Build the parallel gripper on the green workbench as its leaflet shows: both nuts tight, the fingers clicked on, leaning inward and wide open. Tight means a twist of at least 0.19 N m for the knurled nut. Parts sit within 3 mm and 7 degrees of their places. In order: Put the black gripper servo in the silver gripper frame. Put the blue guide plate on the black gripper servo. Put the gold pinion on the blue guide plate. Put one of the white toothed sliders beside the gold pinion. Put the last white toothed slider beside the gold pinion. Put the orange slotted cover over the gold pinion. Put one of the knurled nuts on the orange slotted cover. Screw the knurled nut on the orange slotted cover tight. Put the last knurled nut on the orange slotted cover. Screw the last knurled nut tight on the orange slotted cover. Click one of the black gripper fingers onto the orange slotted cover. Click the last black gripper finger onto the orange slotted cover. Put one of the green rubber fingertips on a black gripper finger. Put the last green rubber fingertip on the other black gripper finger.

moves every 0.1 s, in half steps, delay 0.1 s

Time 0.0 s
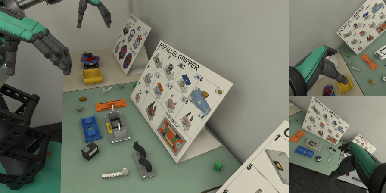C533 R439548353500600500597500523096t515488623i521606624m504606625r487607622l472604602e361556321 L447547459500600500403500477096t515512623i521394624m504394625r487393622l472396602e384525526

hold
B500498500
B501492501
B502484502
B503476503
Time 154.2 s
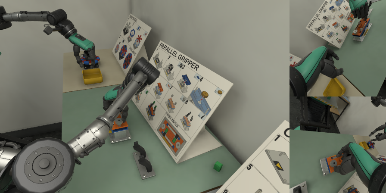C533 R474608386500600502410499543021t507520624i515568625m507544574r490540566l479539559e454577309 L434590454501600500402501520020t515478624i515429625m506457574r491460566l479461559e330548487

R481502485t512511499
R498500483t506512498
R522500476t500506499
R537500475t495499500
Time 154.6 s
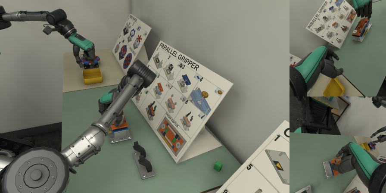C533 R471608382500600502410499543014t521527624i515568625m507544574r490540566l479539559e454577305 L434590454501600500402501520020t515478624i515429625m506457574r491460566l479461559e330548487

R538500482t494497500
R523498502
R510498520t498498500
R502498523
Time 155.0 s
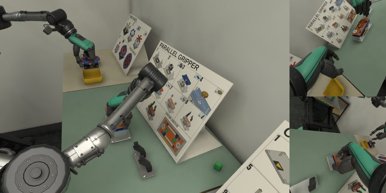C533 R478608379499600502410498543014t516527624i515568625m507544574r490540566l479539559e454576306 L434590454501600500402501520020t515478624i515429625m506457574r491460566l479461559e330548487

R503498525
R511500523
R518502518i498495499
R519502511i499493499
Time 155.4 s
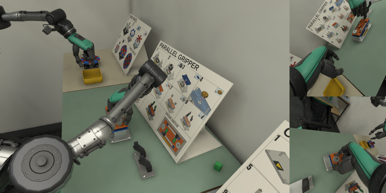C533 R479608384499600502409498542018t515525624i515573626m507544574r490540566l479539559e455575311 L434590454501600500402501520020t515478624i515429625m506457574r491460566l479461559e330548487

R516500510i500492499
R497498517i501491499
R478500524i501492499
R465500524i500498499
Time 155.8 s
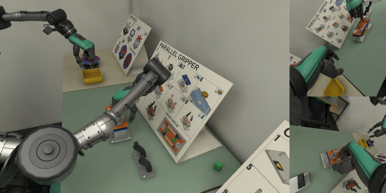C533 R481608387499600502410498543015t515525624i515567625m507544574r490540566l479539559e455573315 L434590454501600500402501520020t515478624i515429625m506457574r491460566l479461559e330548487

R461500517i500502500
R474498497i500504500
R490500480i500503501
R497500475
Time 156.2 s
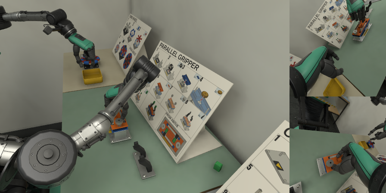C533 R474608390500600502410499543016t513524624i515567625m507544574r490540566l479539559e454576314 L434590454501600500402501520020t515478624i515429625m506457574r491460566l479461559e330548487

R497500475t506501501
R491500478t509502501e499500476
R486502480t512504501
R480504483t514507500
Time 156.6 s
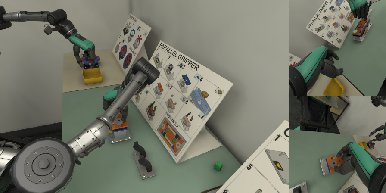C533 R474608386500600502409499542021t507520624i515568626m507544574r490540566l479539559e454576309 L434590454501600500402501520020t515478624i515429625m506457574r491460566l479461559e330548487

R483506484t515510500
R498508479t515512499
R520510472t510510499
R536502474t500502499
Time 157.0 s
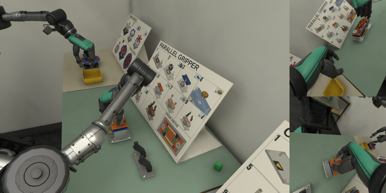C533 R471608382500600502410499543015t520526625i515568626m507544574r490540566l479539559e454577305 L434590454501600500402501520020t515478624i515429625m506457574r491460566l479461559e330548487

R538498482t494497500
R523498502t493496501
R508498521
R503498525
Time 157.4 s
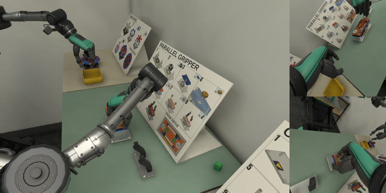C533 R478608379499600502410498543014t518527624i515568626m507544574r490540566l479539559e454576306 L434590454501600500402501520020t515478624i515429625m506457574r491460566l479461559e330548487

R505498524t499499500
R511500523
R518500523i498497499
R520502517i498493498
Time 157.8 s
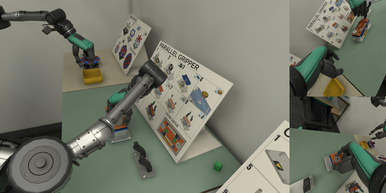C533 R478608383499600502409498542018t516525625i516574626m507544574r490540566l479539559e455575310 L434590454501600500402501520020t515478624i515429625m506457574r491460566l479461559e330548487

R517500512i499492498
R498500514i500492499
R478500519500498500500i500494499
R475500508500478500500i500498500e502492508
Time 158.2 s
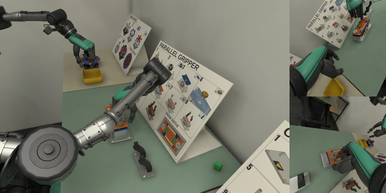C533 R481608387499600502410498543015t515525625i515568625m507544574r490540566l479539559e455574315 L434590454501600500402501520020t515478624i515429625m506457574r491460566l479461559e330548487

R480502490500454500500i500502501e507472510
R487502482500434500500e511452522
R494502483500426500500e512440534
R497500490501434502500e508446539
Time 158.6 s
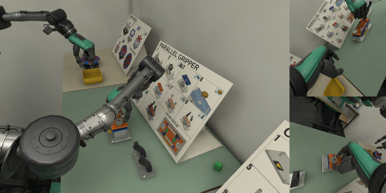C533 R476609386499600501401499513015t515525625i515568626m507544574r490540566l479539559e457568318 L434590454501600500402501520020t515478624i515429625m506457574r491460566l479461559e330548487

R501498497501450502500e503460534
R500498500500472500500
hold
hold
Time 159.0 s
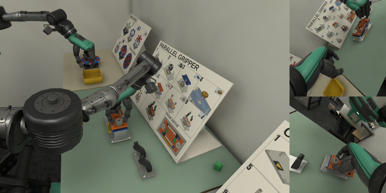C533 R476609385498600501403498475016t515525625i515568626m507544574r490540566l479539559e458560324 L434590454501600500402501520020t515478624i515429625m506457574r491460566l479461559e330548487

hold
hold
Rt500505500i500496500
Rt500507500i501494500
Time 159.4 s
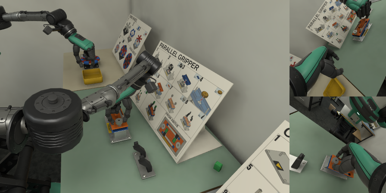C533 R476609385498600501403498475016t515525625i515568626m507544574r490540566l479539559e458560324 L434590454501600500402501520020t515478624i515429625m506457574r491460566l479461559e330548487

Ri501493500
Rt500503499i500497499
Rt501515495i502486495m500500499r500500499l500500499
R500500500t502527490i504475490m500500497r500500497l500500497
R500500500500502500500t504536485i506467485l501500497
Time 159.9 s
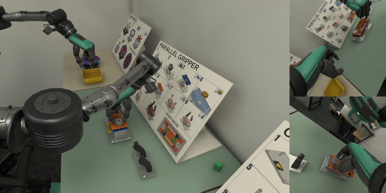C533 R476609385498600501403498475010t515528625i515563626m507544574r490540566l479539559e458560324 L434590454501600500402501520020t515478624i515429625m506457574r491460566l479461559e330548487

R499500498500514500500t504534485m500500497r500500497e503490488
R501500497500526500500i506468485m500500497r500500497l501501498
R501500497500532500500i506469485m500500497l501501498e504494471
R501500497502532499500m500500497r500500497l500500498
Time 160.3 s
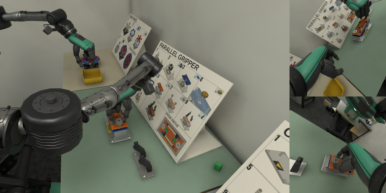C533 R476609385498600501401498485008t514530624i516562625m507544570r490540562l479539556e458559322 L434590454501600500402501520020t515478624i515429625m506457574r491460566l479461559e330548487

R501500497502532499500t508533486m500500497r500500497l500500498
R499500498500532500500
R499500498500534500500t511533486m500500497r500501497l500501498
R500500500500534500500
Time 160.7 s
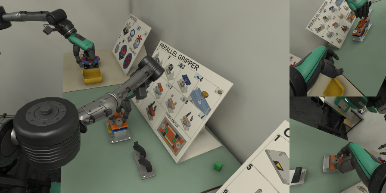C533 R476609385499600502401499512007t509531624i516562625m507544567r490540559l479540553e459559315 L434590454501600500402501520020t515478624i515429625m506457574r491460566l479461559e330548487

R502500499500532500500t513533486m500500497
R501500497502530499500
R499500498502524499500t514533485m500501498r500501499l500501499
R499500498500516500500
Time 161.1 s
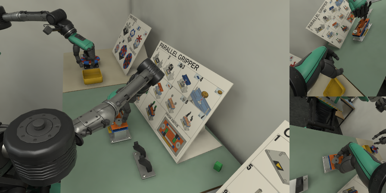C533 R476609385500600502406499534007t509531624i516562625m507544563r490541557l479541552e458560309 L434590454501600500402501520020t515478624i515429625m506457574r491460566l479461559e330548487

R499500498500512500500
R499500498500512500500t515533485r499502499
R499500498500512500500
R501500497500512500500
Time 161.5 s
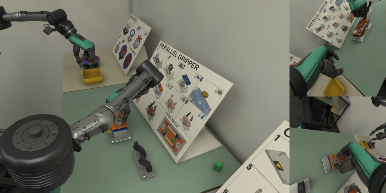C533 R476609385499600502409499542007t509531624i516562625m507545562r490543556l478542551e458561306 L434590454501600500402501520020t515478624i515429625m506457574r491460566l479461559e330548487

R499500498500512500500t516534485i505470486
R499500498500512500500
R498500496500510500500
R498500496500510500500t517534485
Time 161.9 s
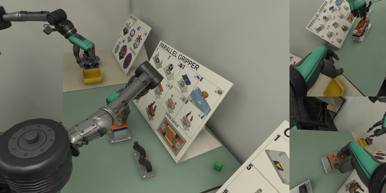C533 R476609385499600502413498550007t510531624i516562625m507545562r490543556l478542551e458561304 L434590454501600500402501520020t515478624i515429625m506457574r491460566l479461559e330548487

R498500496500512500500
R498500496500514500500
R498500496500520500500t518534484
R498500496500528500500
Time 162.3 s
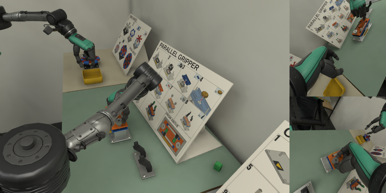C533 R476609385500600502418498557007t510531624i516562625m507545562r490543556l478542551e458562301 L434590454501600500402501520020t515478624i515429625m506457574r491460566l479461559e330548487

R498500496500524500500
R499498498500496500500
Rt519535484i505470486
hold
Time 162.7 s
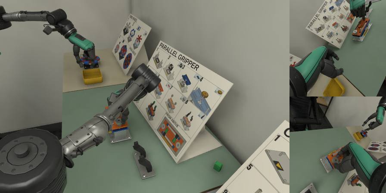C533 R477609385500600502422498562008t512530624i516562625m507545562r490543556l478542551e457562299 L434590454501600500402501520020t515478624i515429625m506457574r491460566l479461559e330548487

hold
Rt512535484
Rt508529489i504476490
Rt503511497i501490497
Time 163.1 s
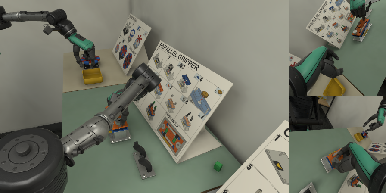C533 R477609385500600502422498562009t519530625i516562625m507545562r490543556l478542551e457562299 L434590454501600500402501520020t515478624i515429625m506457574r491460566l479461559e330548487

Rt500499500i499500500
R496500497i496501500
Rt501499500i499502500
Rt501499500
